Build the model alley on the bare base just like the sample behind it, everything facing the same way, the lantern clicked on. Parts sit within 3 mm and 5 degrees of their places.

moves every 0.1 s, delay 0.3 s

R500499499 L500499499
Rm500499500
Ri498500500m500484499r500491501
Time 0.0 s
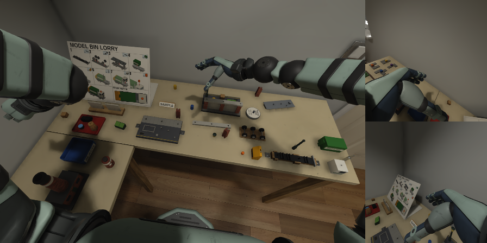C556 R518598361426567494477483596081t513490603i518589604m503590605r489590602e590539284 L399581323455551573574475563081t513510603i518411604m503411605r489410602e452502264 E508556

Ri496500500m500463488r500464495
Ri496500500m501453468r502446473
Ri497500500m502464463r502456456
Rm501483472r502479460
Rm501496488
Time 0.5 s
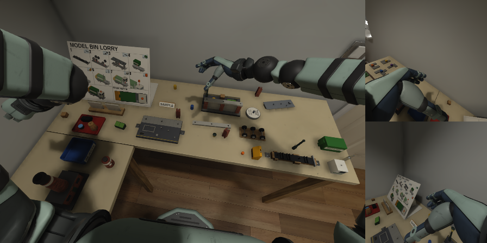C556 R518598361426567494477483596069t513490603i514589604m504553593r489554597e590539284 L400581323455551573574475563081t513510603i518411604m503411605r489410602e452502264 E508556

Rm500498494
Rm500500496r500501497
R502503498501499498500t500503501i500497501m500500497
R504509496501499494500t500507501i500493501
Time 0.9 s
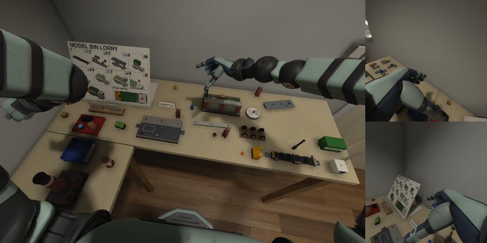C556 R518598361426567494477483596061t513489603i513589604m505536565r491533557e590539284 L400581323455551573574475563081t513510603i518411604m503411605r489410602e452502264 E508556

R508512495502498490500t500510501i500490501
R511512493503497485500t500511500i500490500
R514510492504496482500t500511500i500490500
R515509491504495481500t500511500i500490500 L499500498
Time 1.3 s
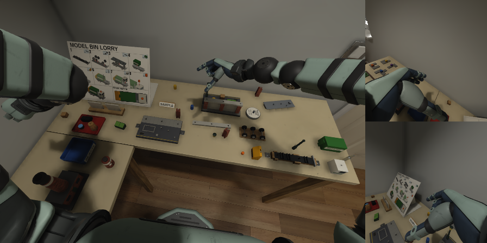C556 R520601360432573494474484595051t513496605i513582605m505537563r491534555e589538284 L399581323455551573574475563081t513510603i518411604m503411605r489410602e452502264 E508556

R515509492504495481500t500506500i500494500
R515509492505496481500t500505500i500494500
R515510492506496482500t500503500
R515511492506495482500t500503500
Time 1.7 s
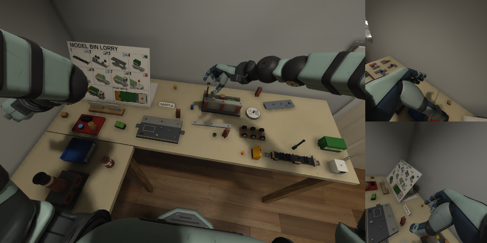C556 R528607357456590495463487592032t513509604i513570605m505537563r491534555e584531282 L399581323455551573574475563081t513510603i518411604m503411605r489410602e452502264 E508556

R515512491506495482500t500499500
R515513491506496482500t501511499i501488499m500500499r500500499
R515515491507496482500t500501500i500499500m501500500r500499500
R515517491507496482500t500507499i500494499m500500499
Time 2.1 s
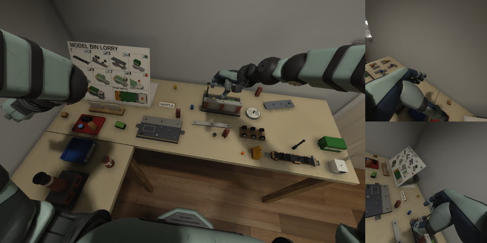C556 R535612354481598501454490588028t513511604i513566605m505537562r491534555e579525280 L399581323455551573574475563081t513510603i518411604m503411605r489410602e452502264 E508556

R515520491507496482500t499497500i499505500m500500501
R515523491508495482500
R515528491508495482500
R515532491508496483500
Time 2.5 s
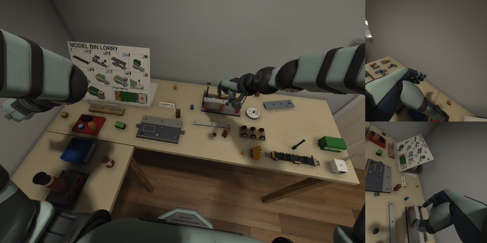C556 R541618352503600509448494585020t513516604i513561605m505537562r491533555e572522279 L399581323455551573574475563081t513510603i518411604m503411605r489410602e452502264 E508556

R514540491508496484500
R513548492508496485500
R511553494507497488500
R507552496505498492500
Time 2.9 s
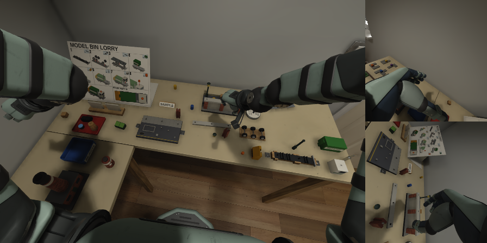C556 R549634348528593523440498580025t512513604i513565605m505537563r491533555e566526285 L399582323455551573574475563081t513510603i518411604m503411605r489410602e452502265 E508556

R504543497
R502531497
R501517498501500500500
R500507499
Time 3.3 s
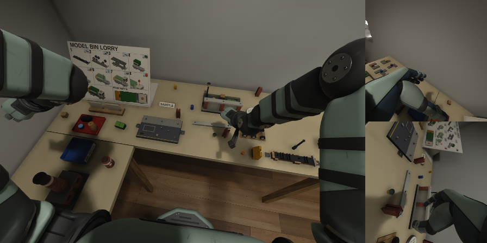C556 R552654347537589529438500579025t512513604i513565605m505537563r491533555e562541295 L399582323455551573574475563081t513510603i518411604m503411605r489410602e452502264 E508556

R500502499
hold
R500500499
hold
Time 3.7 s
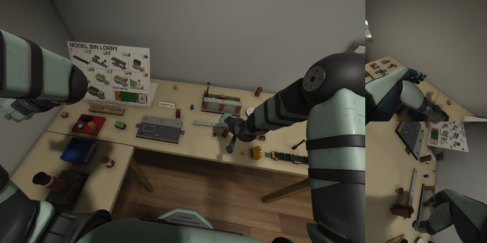C556 R552657347537588529438500579025t512513604i513565605m505537563r491533555e562546297 L399581323455551573574475563081t513510603i518411604m503411605r489410602e452502264 E508556

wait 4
R500498498
hold
hold
hold
R502505497500499499500t500502500i500498500e505506502
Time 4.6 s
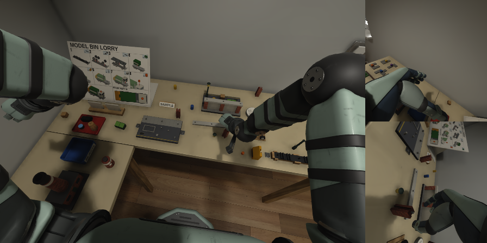C556 R552657347537588529438500579025t512513604i513565605m505537563r491533555e562545297 L399582323455551573574475563081t513510603i518411604m503411605r489410602e452502264 E508556

R503511495t500505500i500496500e506510503
R503515496499499500500t500505500e503515505
R501516498t500505500i500496500
R500514500t500504500i500496500
R499513499t500504500
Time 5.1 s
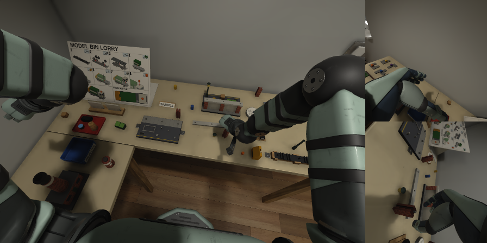C556 R553660346537588529437500578021t513516604i513563605m505537563r491533555e563549298 L399582323455551573574475563081t513510603i518411604m503411605r489410602e452502264 E508556

R500507499t500503500i500496500
Rt500504500i500496500
hold
Rt500504500i500496500
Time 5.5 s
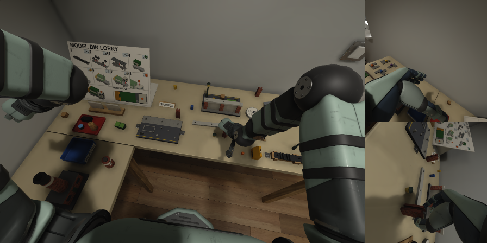C556 R553667346537588529437501578014t513521604i513558605m505537563r491533555e563554299 L399582323455551573574475563081t513510603i518411604m503411605r489410602e452502264 E508556

Rt500504500i500496500
hold
Rt500502499i500498499m500500499
Rt501506498i501494498m500500498r500501498
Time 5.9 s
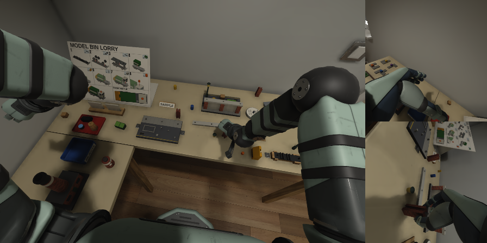C556 R553667346537588529437501578009t513524604i513555605m505537563r491533555e563554300 L399582323455551573574475563081t513510603i518411604m503411605r489410602e452502264 E508556

Rt501510497i502490497m500500497r500500497
hold
Rt501510497i501490497m500500497r500500498
Rr500500498
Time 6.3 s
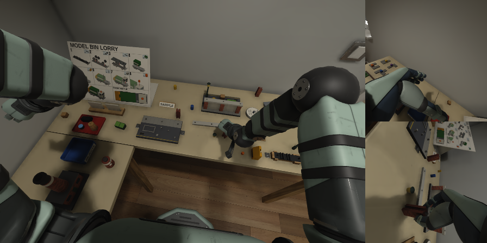C556 R553667346537588529437501578008t513525604i513554605m505537562r491534554e563554300 L399582323455551573574475563081t513510603i518411604m503411605r489410602e452502264 E508556

R500497499m500500497r500500498
R500486499501499500500r500500498
R499473498501498500500
R498461496500494500500m500500497r500501498
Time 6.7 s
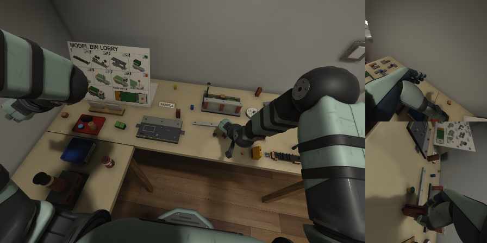C556 R553666346537588529437501578007t513526604i513553605m505537558r491534551e563554299 L399582323455551573574475563081t513510603i518411604m503411605r489410602e452502264 E508556

R496457493499489500500
R494461492499484500500
R493470491499481500500m500501498r500501498e513478485
R493479491499480500500
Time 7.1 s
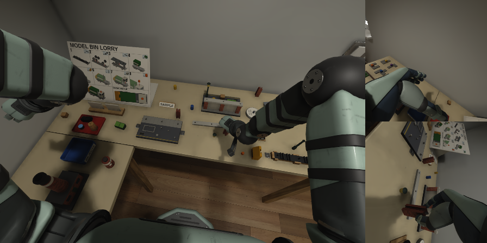C556 R552653345534588532431501572007t513526604i513553605m505537555r491534549e564541295 L399582323455551573574475563081t513510603i518411604m503411605r489410602e452502264 E508556

R494484492499482500500
R495486493500485500500
R496488494500489500500
R498493496500494500500
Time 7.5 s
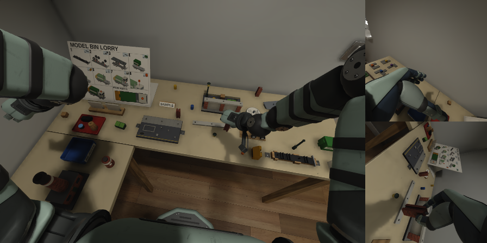C556 R549643342526589538416501553008t513526604i513553605m505538553r491535547e568533290 L399581323455551573574475563081t513510603i518411604m503411605r489410602e452502264 E508556

hold
hold
hold
hold
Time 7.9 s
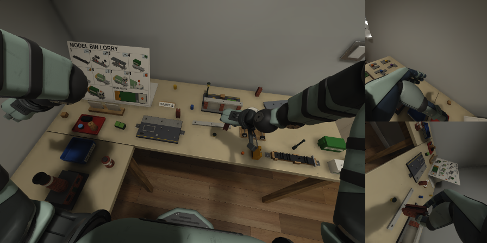C556 R547639341520589541409501542008t513526604i513553605m505538553r491535547e570531288 L399581323455551573574475563081t513510603i518411604m503411605r489410602e452502264 E508556

hold
R500500499
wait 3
B502500504
B508500514
B516500529
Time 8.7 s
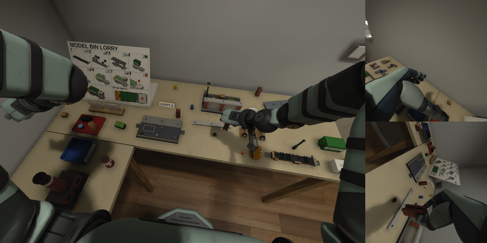C556 R547640341520589541409501542008t513526604i513553605m505538553r491535547e570531288 L399581323455551573574475563081t513510603i518411604m503411605r489410602e452502264 E508556

B525500545
B532501558
B538501567
B541501573
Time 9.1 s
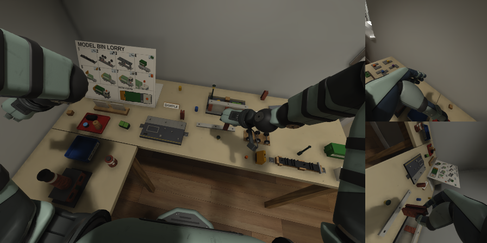C556 R547639342520589542409501542008t513526604i513553605m505538553r491535547e571532287 L399581324455551573574475563081t513510603i518411604m503411605r489410602e452502266 E508556

B541501574
L499499496 B540502573
B537502568
B532501558
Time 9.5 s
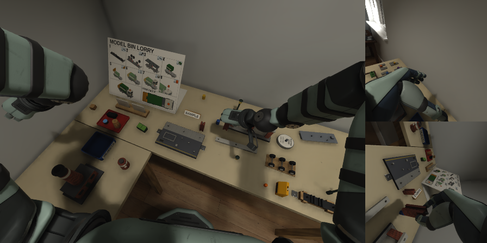C556 R547640341520589541409501542008t513526604i513553605m505538553r491535547e569531287 L399581323455552573574476563081t513510603i518411604m503411605r489410602e451502264 E508556

B525500545
R500499498500500500500 B517500530
B508500515
hold
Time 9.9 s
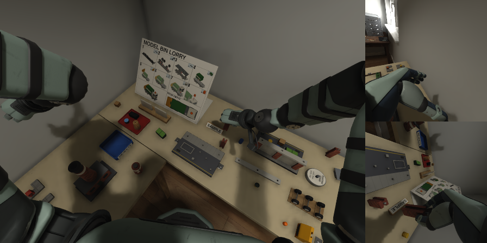C557 R547640340520589541409502542008t513526604i513553605m505538553r491535547e571531285 L400582323455552573574475563081t513510603i518411604m503411605r489410602e453502262 E508556

R501498496
hold
hold
Rt500510497r500501500
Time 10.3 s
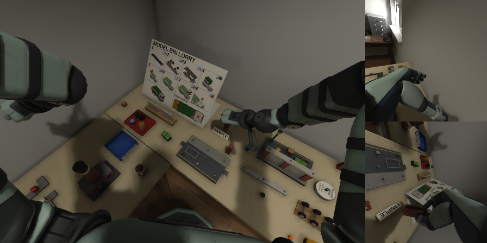C556 R547639340520589541409502542008t513526604i513553605m505538553r491535547e570531288 L399581323455551573574475563081t513510603i518411604m503411605r489410602e452502263 E508556

hold
hold
hold
R499493497500498500500 L500499497
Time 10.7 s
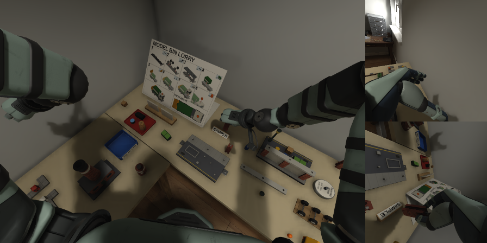C556 R547640341520589541409502542008t512526604i513553605m505538553r491536547e570531287 L400582323455552573574475563081t513510603i518411604m503411605r489410602e452502264 E508556

R499489497500496500500
R497489496500491500500
R495492494500487500500
R494496493499483499500
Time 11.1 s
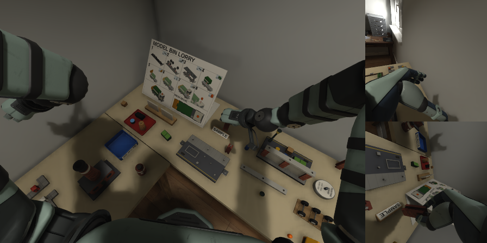C556 R547637341519589542408502538008t512526604i513553605m505538553r491536547e570530287 L400581323455551573574475563081t513510603i518411604m503411605r489410602e452502264 E508556

R493498492499481499500
R492500491499480500500
R492501491499480500500
R493502491499481499500
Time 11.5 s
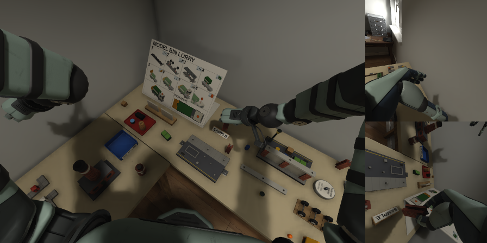C556 R544636338509589544401503514008t512526604i513553605m505538553r491536547e571529286 L400581323455551573574475563081t513510603i518411604m503411605r489410602e452502264 E508556

R493503492500481499500
R493504492500480499500
R492505491499480500500
R492505492499481499500
